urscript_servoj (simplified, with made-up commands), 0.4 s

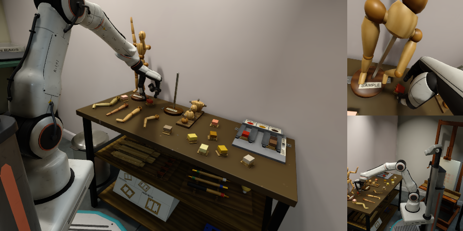R joints 16 21 98 -59 47 65, 670 -271 55, 4 -6 -100, 46 -89 7, 26, tips 21 34 177, 21 100 178, 9 62 105, -14 57 94, -30 56 84. Torso joints 281. Base. Camera -404 -333 450, 90 -7 -43, -3 -99 11
servoj([0.2779, 0.3584, 1.7123, -1.0280, 0.8212, 1.1417])
rq_move(206)
set_thumb([0.021, 0.034, 0.177])
set_index([0.021, 0.100, 0.178])
set_middle([0.009, 0.062, 0.105])
set_ring([-0.014, 0.057, 0.094])
set_little([-0.030, 0.056, 0.084])
set_torso([0.281])
set_base([0.000, 0.000, 0.0000])

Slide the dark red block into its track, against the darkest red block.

servoj([0.2794, 0.3822, 1.7280, -1.0544, 0.7882, 1.1960])
rq_move(221)
set_thumb([0.021, 0.040, 0.177])
set_index([0.021, 0.095, 0.178])
set_middle([0.009, 0.062, 0.106])
set_ring([-0.014, 0.057, 0.093])
set_little([-0.031, 0.056, 0.084])
